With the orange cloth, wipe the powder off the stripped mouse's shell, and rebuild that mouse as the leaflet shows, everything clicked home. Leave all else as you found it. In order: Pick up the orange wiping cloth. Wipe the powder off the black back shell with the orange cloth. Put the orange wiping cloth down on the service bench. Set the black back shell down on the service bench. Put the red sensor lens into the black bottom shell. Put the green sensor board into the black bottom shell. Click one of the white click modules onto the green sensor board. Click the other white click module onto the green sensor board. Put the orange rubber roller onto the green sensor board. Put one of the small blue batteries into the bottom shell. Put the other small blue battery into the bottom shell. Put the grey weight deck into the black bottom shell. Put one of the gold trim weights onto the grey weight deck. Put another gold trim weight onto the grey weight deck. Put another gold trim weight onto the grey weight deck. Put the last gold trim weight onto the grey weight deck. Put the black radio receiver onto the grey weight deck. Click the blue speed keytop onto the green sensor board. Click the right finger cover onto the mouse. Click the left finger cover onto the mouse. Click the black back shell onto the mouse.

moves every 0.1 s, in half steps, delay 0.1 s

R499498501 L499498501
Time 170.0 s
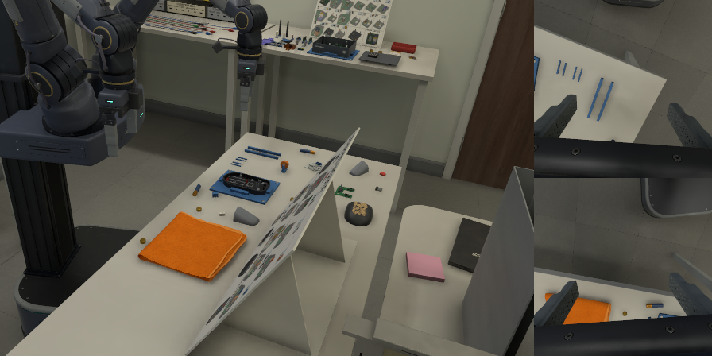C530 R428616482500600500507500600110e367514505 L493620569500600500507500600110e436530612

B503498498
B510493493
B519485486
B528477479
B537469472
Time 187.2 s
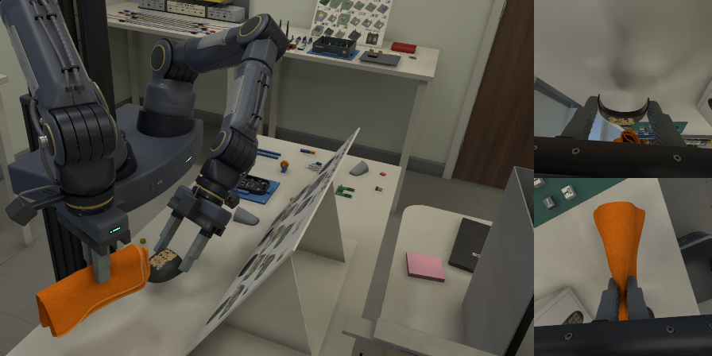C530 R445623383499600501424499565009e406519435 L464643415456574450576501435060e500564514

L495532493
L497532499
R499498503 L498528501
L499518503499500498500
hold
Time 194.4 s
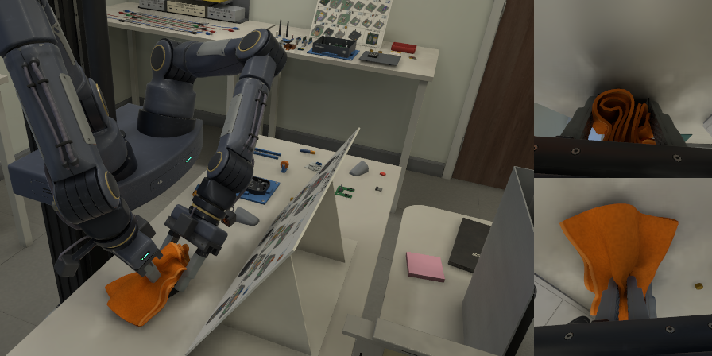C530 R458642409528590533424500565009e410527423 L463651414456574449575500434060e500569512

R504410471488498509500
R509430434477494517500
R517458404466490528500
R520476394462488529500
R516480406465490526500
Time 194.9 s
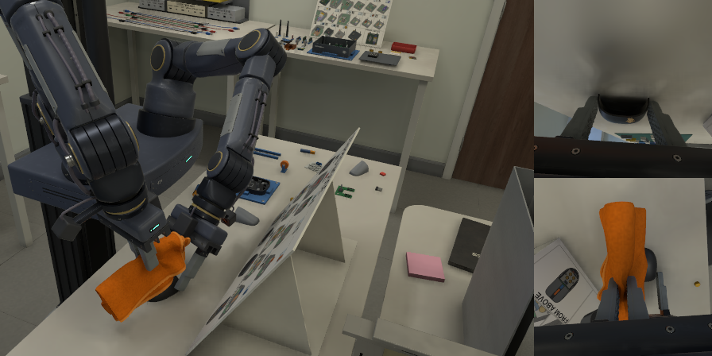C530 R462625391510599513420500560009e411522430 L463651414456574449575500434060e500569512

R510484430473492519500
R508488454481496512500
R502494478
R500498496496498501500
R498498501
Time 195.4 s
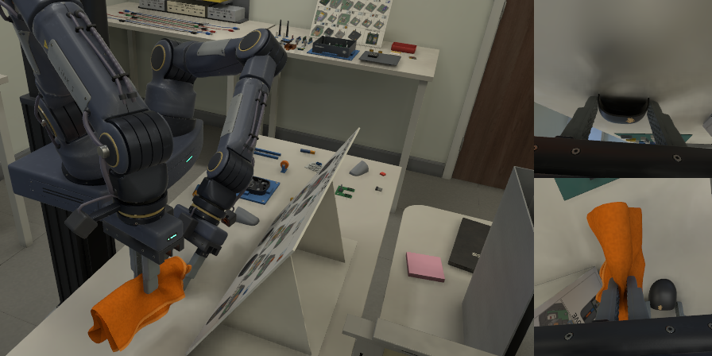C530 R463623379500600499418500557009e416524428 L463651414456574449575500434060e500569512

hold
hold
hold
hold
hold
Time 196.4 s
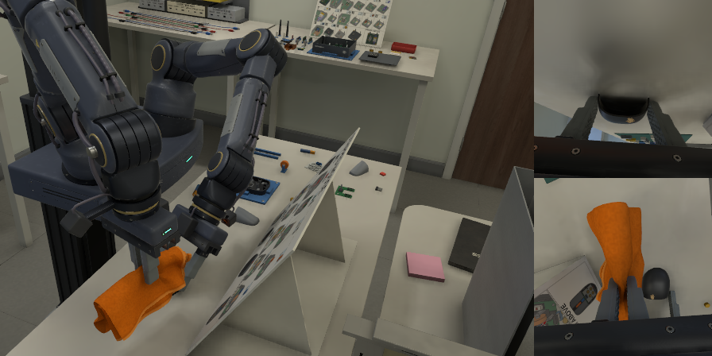C530 R461624391510599512420501560009e410521431 L463651414456574449575500434060e500569512

R485524602537510473500
R487538590531508475500
R492546563521506483500
R497548537
R501550519504502499500
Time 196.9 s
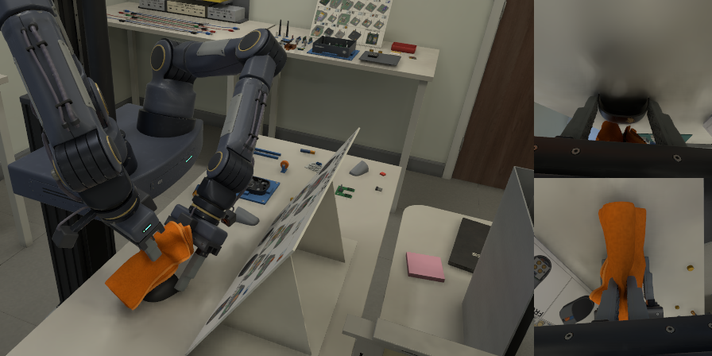C530 R459634409527591532423500564009e407522429 L463651414456574449575500434060e500569512

R502548510
R502544506
R502538506
R502522506
R500506504
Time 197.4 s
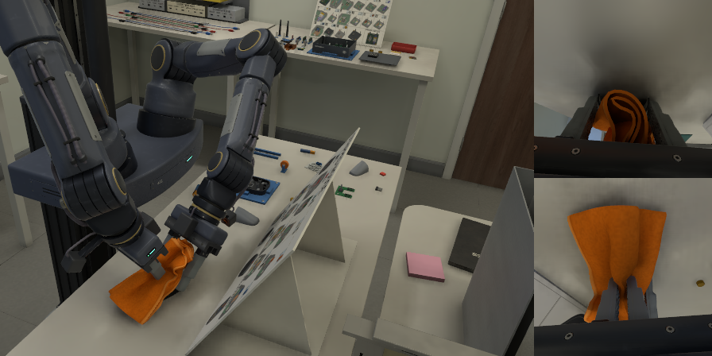C530 R460644411527591532424500565009e410527423 L463651414456574449575500434060e500569512

R500504504500500500500
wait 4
R507502512
R515500522
R520498529
R520498531
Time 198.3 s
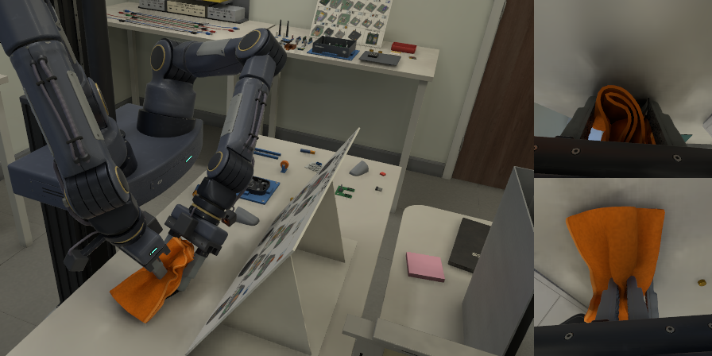C530 R462643412527591532424500565009e411526424 L463651415456574450575500434060e501569512

R520496529
R521496526
R520496514
R516496498
R503498484
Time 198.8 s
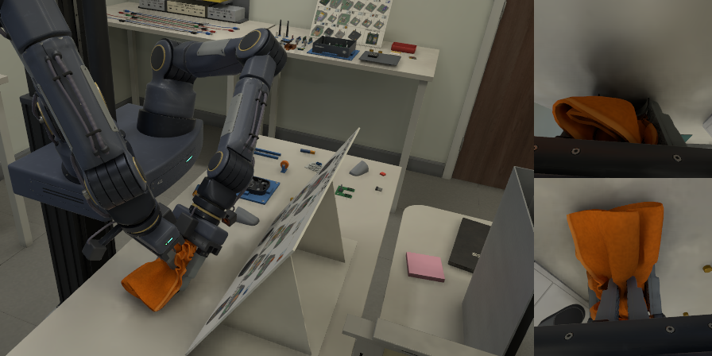C530 R467642417527591532424500564009e413526424 L463651414456574449575500434060e500569512

R488500481
R483504479
R481506479
R482508481
R483508483
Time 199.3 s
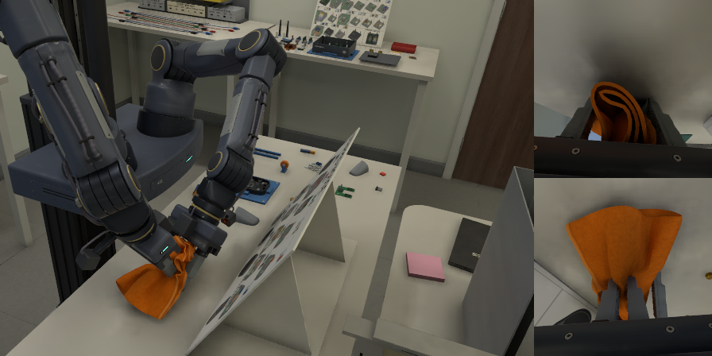C530 R464644411527591533423500564009e412527422 L463651414456574449575500434060e500569512

R488506490
hold
hold
hold
R499470503
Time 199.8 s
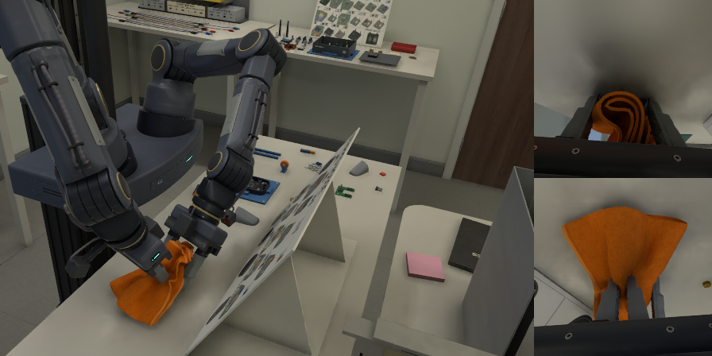C530 R462644409527590533424500564009e412528422 L463651414456574449575500434060e500569512

R499438498498500501500
R503414480490498508500
R507412457479494517500
R513432427465490526500
R516454406457490533500
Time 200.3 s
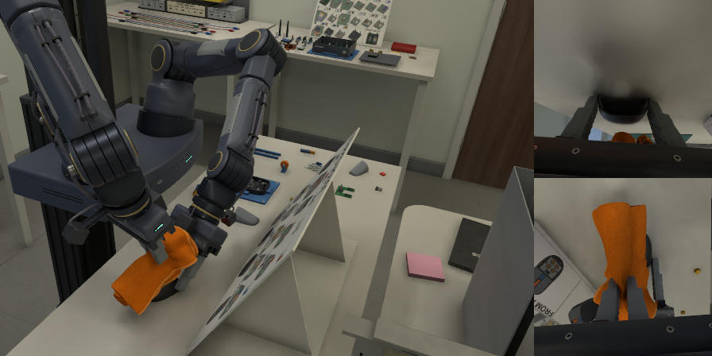C530 R463626400516597520421501561009e409521431 L463651414456574449575500434060e500569512

R516474417462492529500
R510482443471494520500
R503490473484496508500
R499494492493498503500
hold
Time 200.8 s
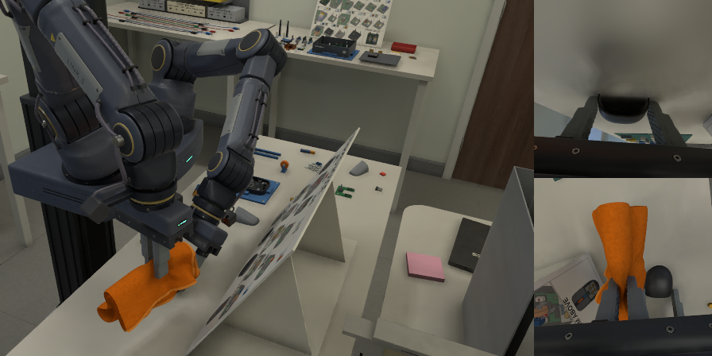C530 R466622387500600499418501557009e414522431 L463651414456574449575500434060e500569512

hold
hold
hold
hold
hold
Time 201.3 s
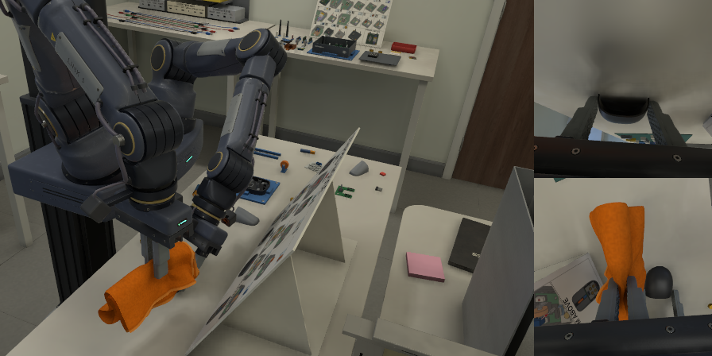C530 R466622387500600499418501557009e415522431 L463651414456574449575500434060e500569512

hold
hold
hold
hold
hold
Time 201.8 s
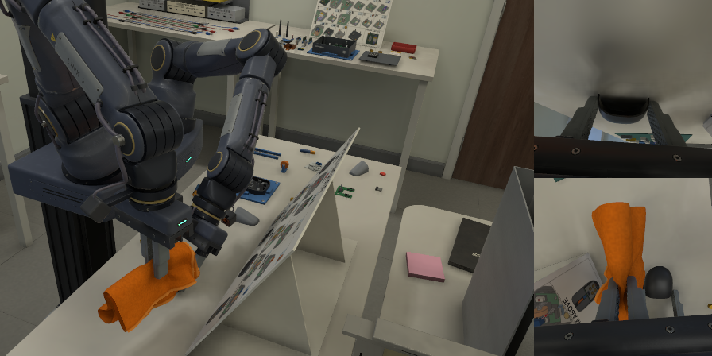C530 R466622387500600499418501557009e415522431 L463651414456574449575500434060e500569512

hold
L499498503500500500520
hold
hold
hold
hold
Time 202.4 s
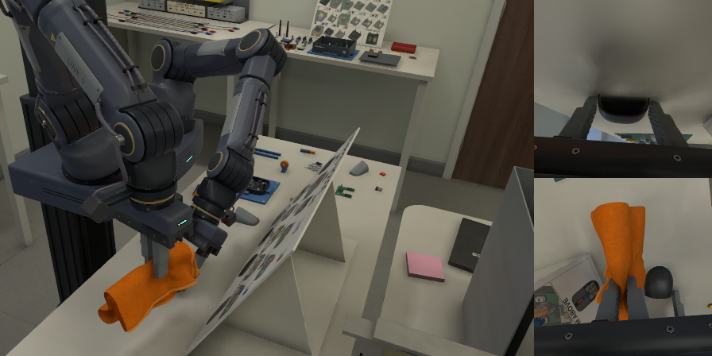C530 R466622387500600499418501557009e415522431 L463651414456574449575500434077e500569512

hold
L499494503
L499470503
L500440504500498500500
R499498503 L516426520505486496500
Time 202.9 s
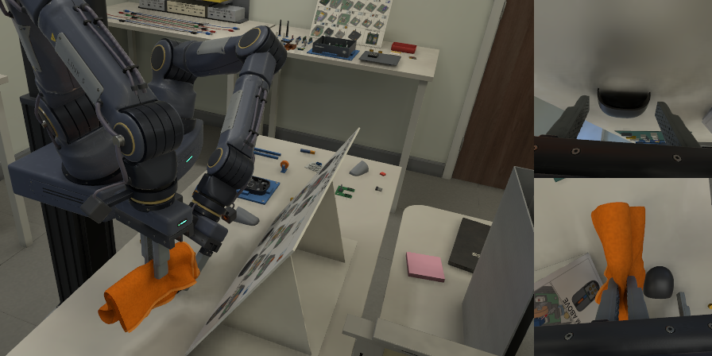C530 R466622387500600499418501557009e415522431 L463645415456574449576500435080e500565513

L533434543514470491460
L556458569522452485460
R500498506 L570486589530438484460
R502500529500496500500 L581502600536430487460
R509500557500492500500 L582502604537428490466
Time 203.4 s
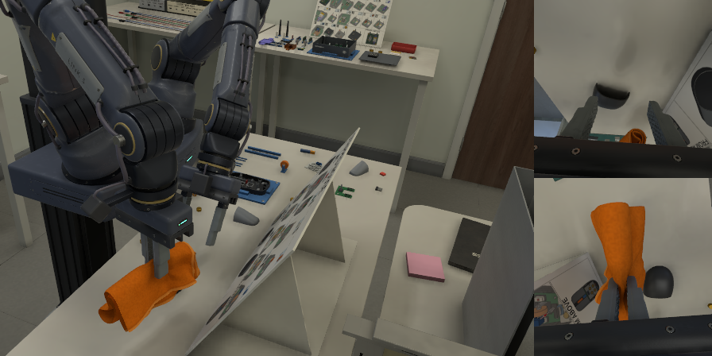C530 R466623389500600500418501557009e414521431 L478637432486588454596501473045e485537521

R514500587500488500500 L580502609538426494500
R516500605500486500500 L576502610539426500500e429464499
R515500614500486500500 L573502607538428505500
R516500616500486500500 L572502605538430509500
R518502620501484502500 L574502605537430514500
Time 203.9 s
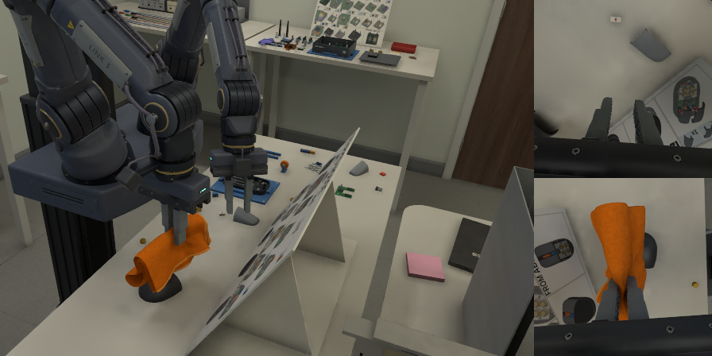C530 R470623415500600499412501547009e411518438 L498637459506599484593501538026e470528523

R519502617503484501500 L574502600532438516500
R519504617502484499500 L586502596519460512500
R515508608502486499500 L592500591508484505500
R509532580500490500500 L599500586
R506558543500494500500 L601500579
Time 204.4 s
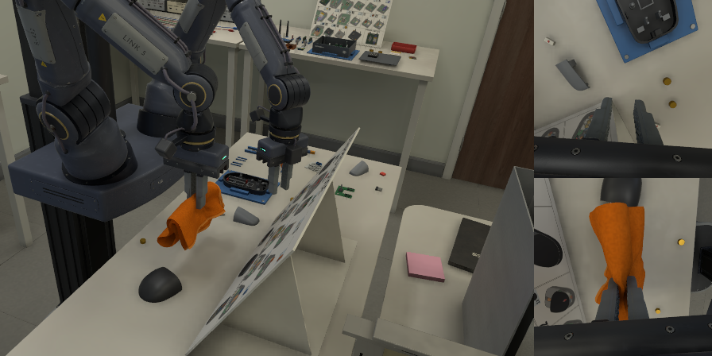C530 R474627442500600499407500536009e415517440 L521638483500600500577500564026e481529529

R503574518 L605500578
R500574506 L605498580
R499564503 L604498582
R496552501 L603498581499500498500
R498542501 L603498579
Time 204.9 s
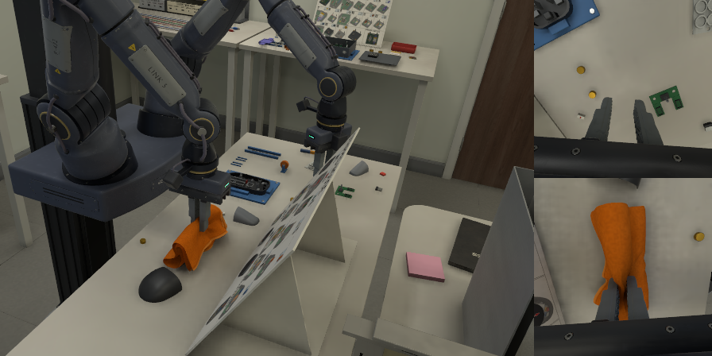C530 R475644444500600500407500535009e429522436 L548638503500600500577500564026e495534540

R498536501 L605498580
R499522503 L603500579
R498508501 L605500580
R498500501500498500500 L602500577
L599500576
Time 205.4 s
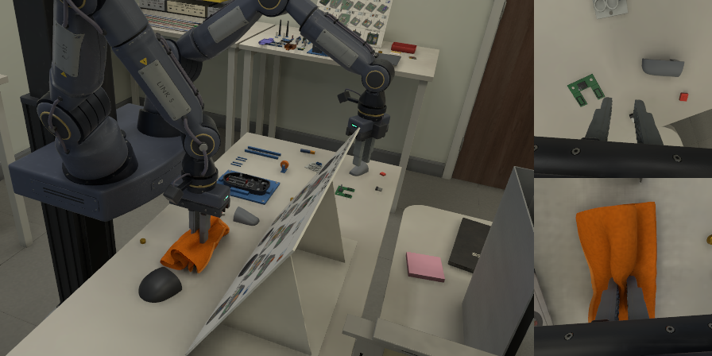C530 R475649444500600500406500535009e434524435 L576638524500600500577500564026e510545549

L585506566
L567514554
L542526531
L518534514
L503524503
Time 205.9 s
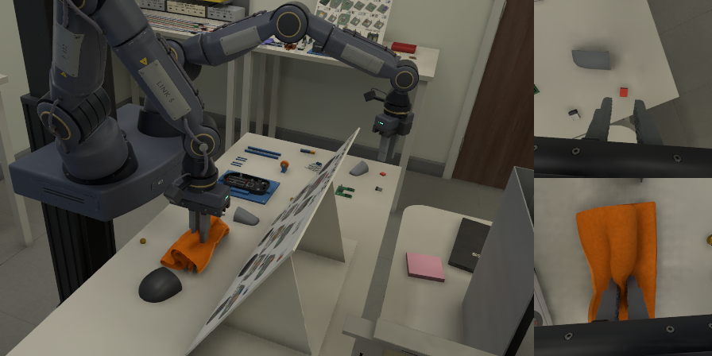C530 R475649444500600500406500535009e434524435 L591643536500600500577500564026e519560553

hold
hold
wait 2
L497498499
hold
L497498499
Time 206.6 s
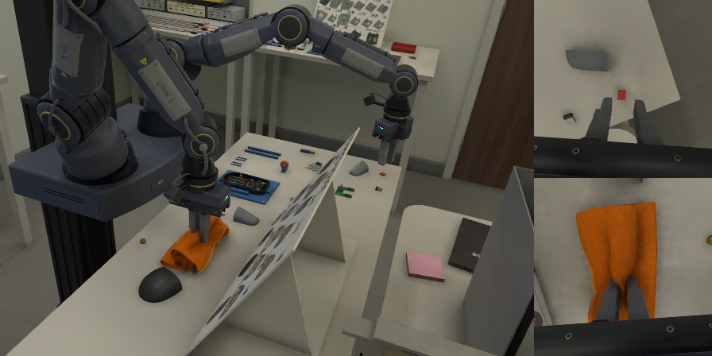C530 R475649444500600500406500535009e434524435 L591644536500600500577500564026e519560553

hold
hold
R498502501500500500537
hold
R497500499
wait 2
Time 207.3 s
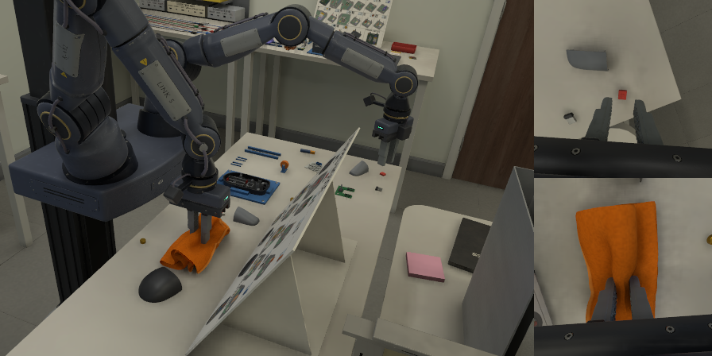C530 R475649444500600500406500535029e434524435 L591644535500600500577500564026e519560553

hold
hold
hold
R499486503 L498508501
R498460501 L497526499500498500500
R483442500500492500500 L497538499
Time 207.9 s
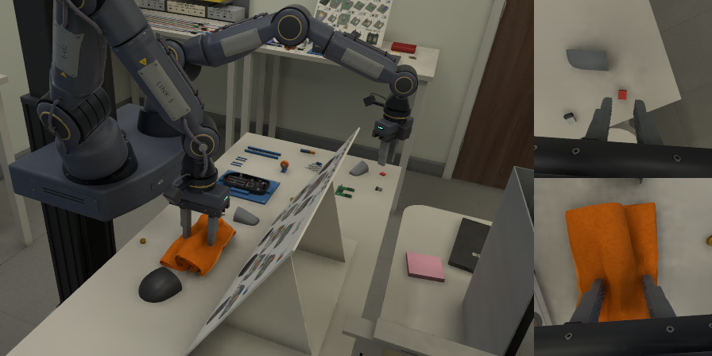C530 R475648444500600500406500535046e431523435 L591645535500600500577500564026e519561553

R448446498500474500500 L497538499500498500500
R414462498500456500478 L498528501
R392482498500444500500 L496514501
R393498500500444500500 L496504501500500500483
R414510498500454500500 L498498501
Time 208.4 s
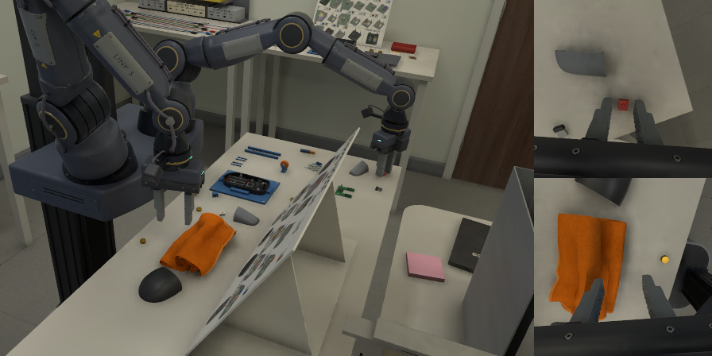C530 R457638444500600500400500503040e408516441 L591653535500600500576500565026e521564553

R440520499501468502500
R470530499501484502500
R487530501
R496516501
hold
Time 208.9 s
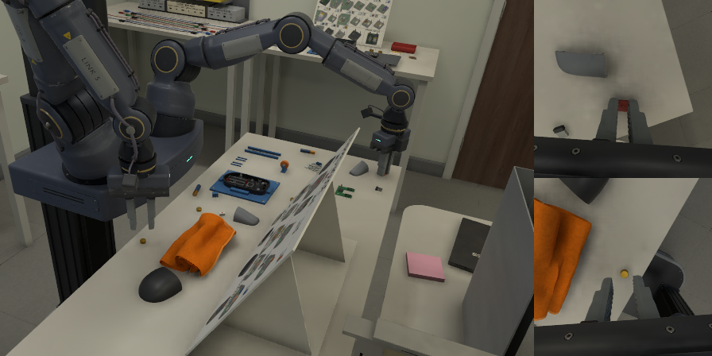C530 R446644443500600500401500483024e408517439 L591653535500600500576500565011e521564553

hold
hold
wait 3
R497500499
R497500497
hold
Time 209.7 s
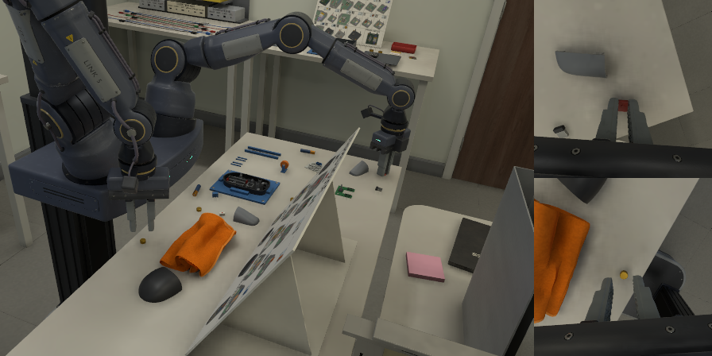C530 R446644443500600500401500484024e408517439 L591653535500600500576500565011e521564553

hold
hold
L494470500e491482493
L481444494500502500500
L444442483499518498500
L406466472500534500500
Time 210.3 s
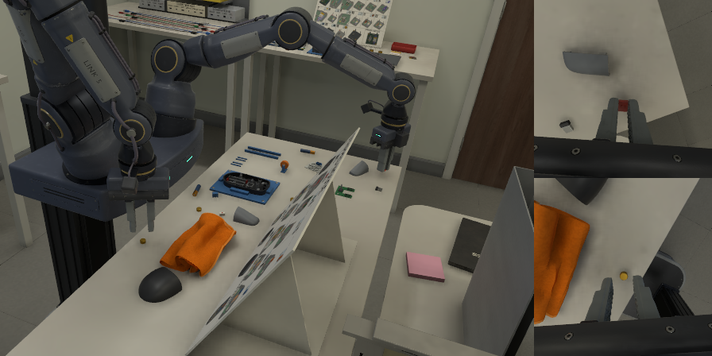C530 R446644443500600500401500484024e408517439 L589646534500600500577500564011e516555552

L383484461500540500500
L378494461500540500500
L376498461500542500500
L374498462501542502500
L372498461501542502500
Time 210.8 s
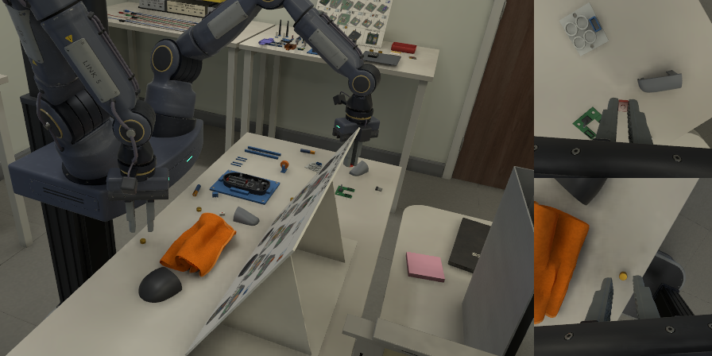C530 R446644443500600500401500484024e408517439 L558643524501600500595499532011e501534552

L377500463501540502500
L376500461501540502500
L376500460500540500500
L376498461500540500500
L374498462498542501500
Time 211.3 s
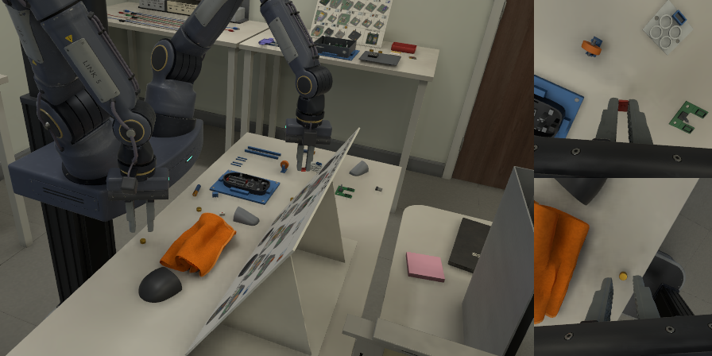C530 R446644443500600500401500484024e408517439 L526643514501600500600499496011e488525551

L381498464499540503500
L394500468501534502500
L421510477501526502500
L452518486500516500500
L479516495
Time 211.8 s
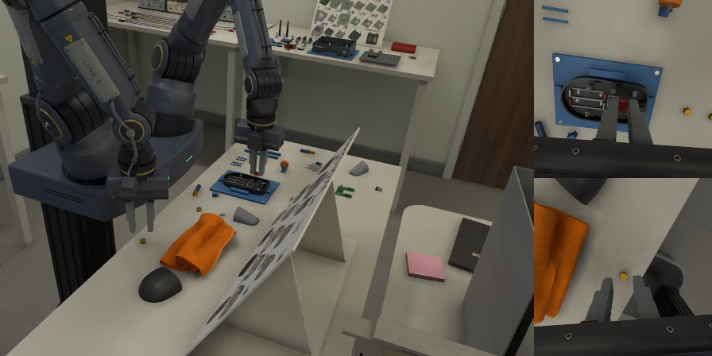C530 R446644443500600500401500484024e408517439 L500644506500600500594500466011e481522546

hold
hold
L499498503
hold
hold
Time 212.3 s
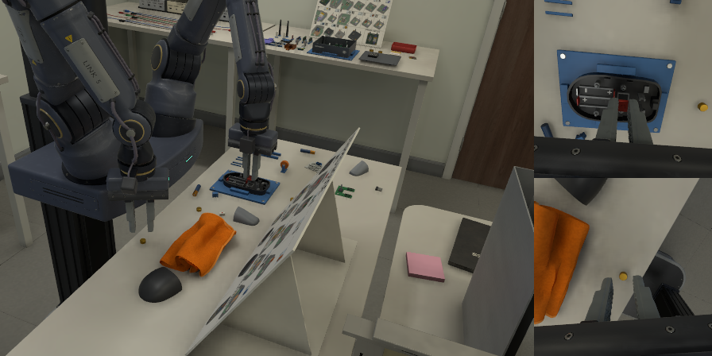C530 R446644443500600500401500484024e408517439 L499646506500600500594500465011e481522545

hold
L499500503
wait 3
L501506502
L500512500
L498514501
L498512501
L499508503
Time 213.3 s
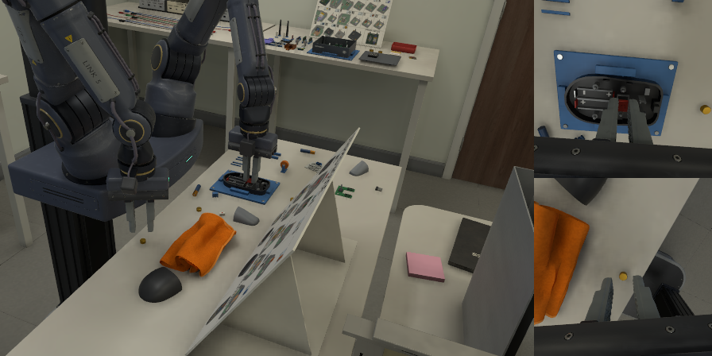C530 R446644443500600500401500484024e408517439 L499648505500600500594500465011e482523543

hold
hold
L499500503500502500504
hold
hold
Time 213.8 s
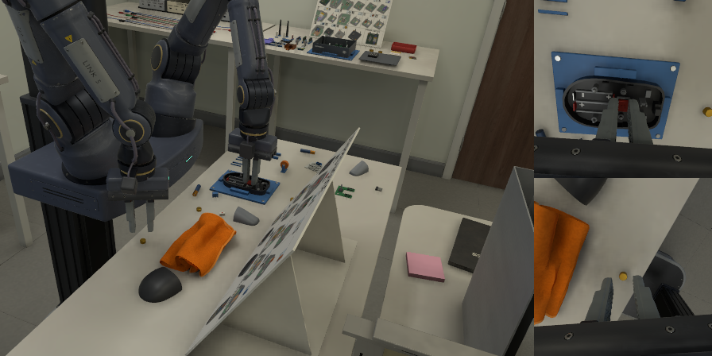C530 R446644443500600500401500484024e408517439 L499649506500600500593500464012e483524543

hold
L498498501
L498494501
L498490501
L498486501
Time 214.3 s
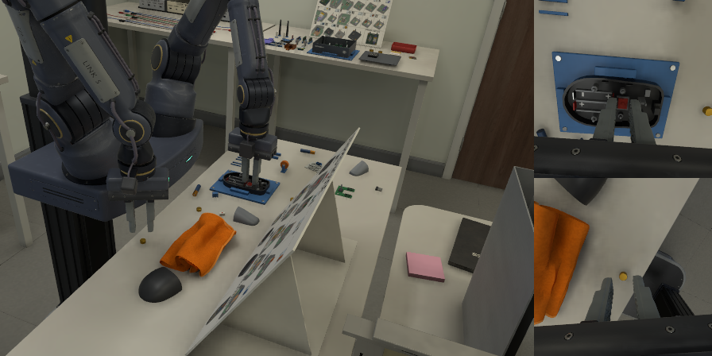C530 R446644443500600500401500484024e408517439 L499648506500600500593500464015e482523544

L499480503
L499478503
L498482501
L500490500
hold
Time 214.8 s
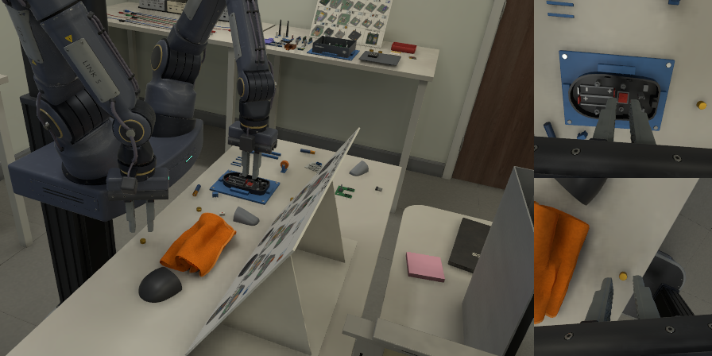C530 R446644443500600500401500484024e408517439 L499644505500600500593500464015e481521547

hold
hold
L511480502498490501500e492492507
L529466504500476500500e489490517
L558474506500454500500e503500507
L585494509500434500500
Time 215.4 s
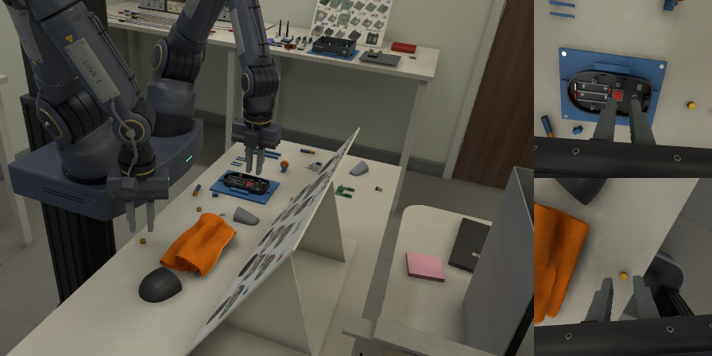C530 R446644443500600500401500484024e408517439 L503640506500600500597500475015e480520549

L600502509500424500500
L600504509500422500500
L600504509500422500500
L602504508499420498500
L601504507499422498500
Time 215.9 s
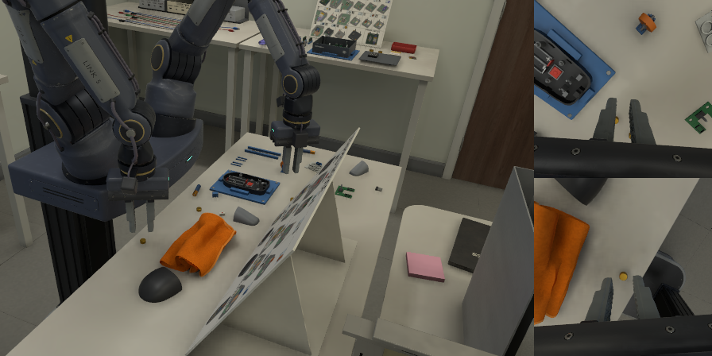C530 R446644443500600500401500484024e408517439 L529641508499600500590501543015e489527543

L599504507500424500500
L595504509500426500500
L588504507499430498500
L567506507499448498500
L543510505499466498500
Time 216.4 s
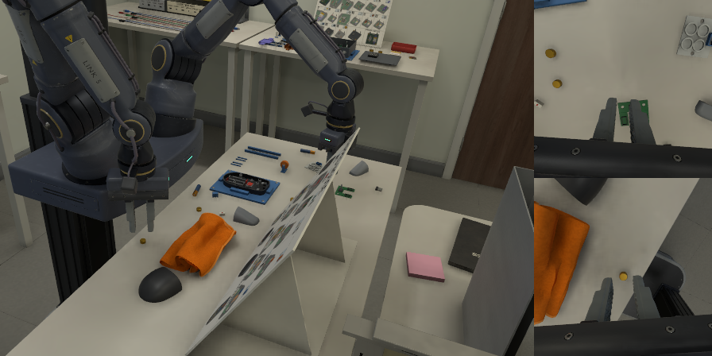C530 R446644443500600500401500484024e408517439 L552642509500600500549500587015e496536537

L520508503500484500500
hold
hold
hold
hold
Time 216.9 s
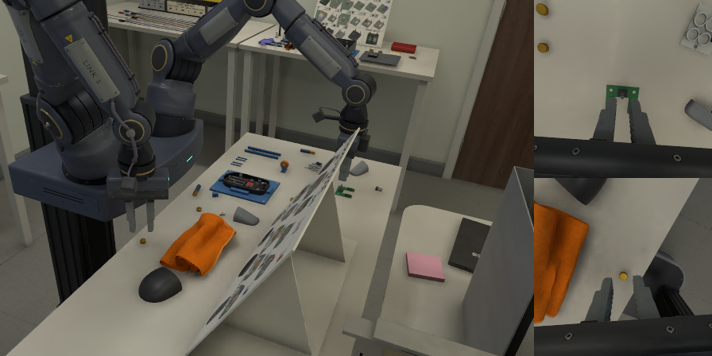C530 R446644443500600500401500484024e408517439 L558644509500600500535500594015e499540536

L498518501
L496536501
L496542501
L498532501499500498500
L498520501
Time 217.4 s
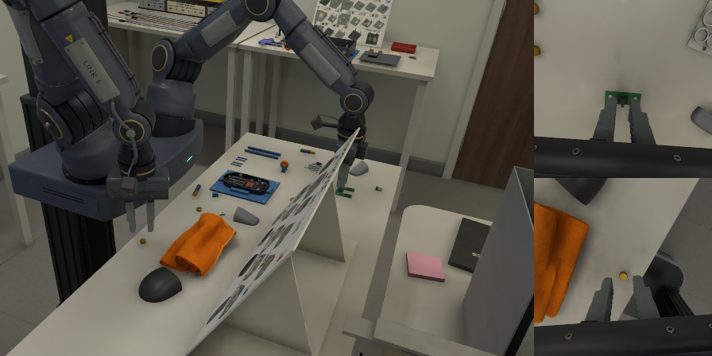C530 R446644443500600500401500484024e408517439 L558650509500600500535500594015e502544534

hold
hold
L499498503500500500485
hold
hold
hold
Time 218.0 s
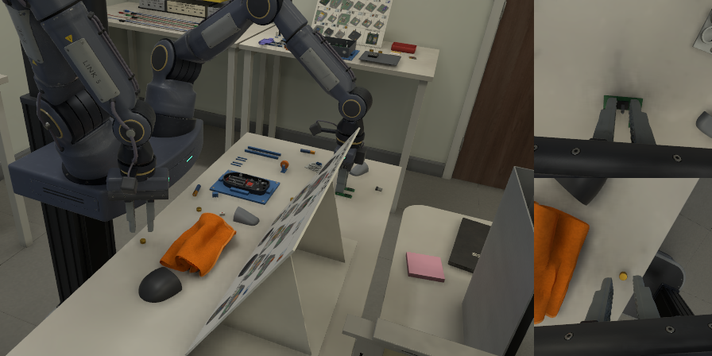C530 R446644443500600500401500484024e408517439 L558652509500600500535500594004e502544534

hold
hold
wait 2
L496472501
L487448501
L456446497e458454501
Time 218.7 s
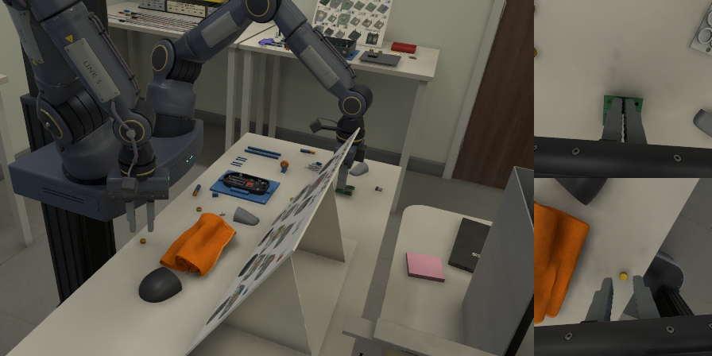C530 R446644443500600500401500484024e408517439 L557647509500600500535500594003e500541535

L421464496
L397480494
L389492495
L385498495
L384500493
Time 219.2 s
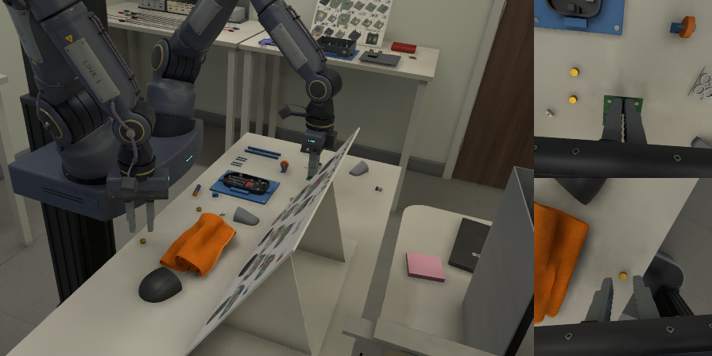C530 R446644443500600500401500484024e409517439 L532642508501600500535500594003e484527536

L388498493
L386498494
L395498495
L407500497
L435508497
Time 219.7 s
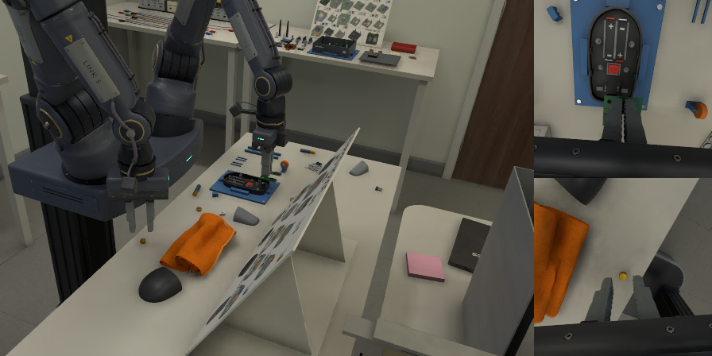C530 R446644443500600500401500484024e409517439 L504642506501600500535500594003e469520536

L459514499
L481512501
hold
hold
hold
hold
